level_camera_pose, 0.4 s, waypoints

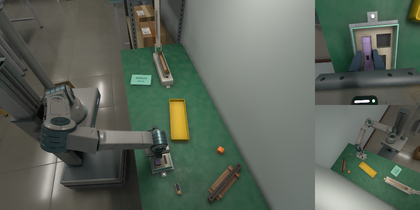R -4 852 330, -3 99 12, 98 1 22, 26. Base. Camera 888, 0 79 61, 100 0 0
R499713332497599512598501522026 B500500500

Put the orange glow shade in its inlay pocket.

R501708333497599514599501516026
